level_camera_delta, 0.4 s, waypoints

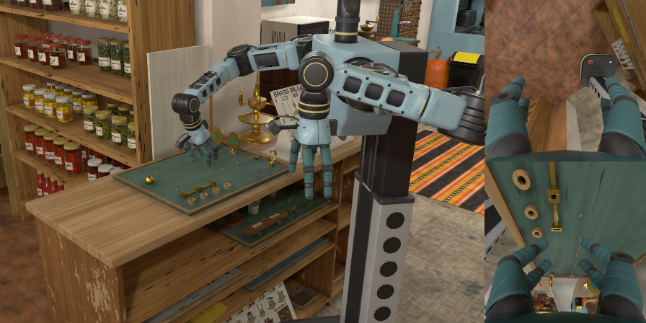R -119 638 1629, 25 93 28, -76 0 65, 46, tips 18 -31 131, 19 31 131, -19 30 131, -19 -31 131. L 142 416 954, 0 100 0, -16 0 99, 112, tips 19 66 131, 19 -66 131, -19 -66 131, -19 66 131. Base. Camera 751, 1 37 93, 100 -1 0

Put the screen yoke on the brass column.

R483539449499502501501t500499500i500501500m500500500r500500500 L500500499500500500500 B500500500
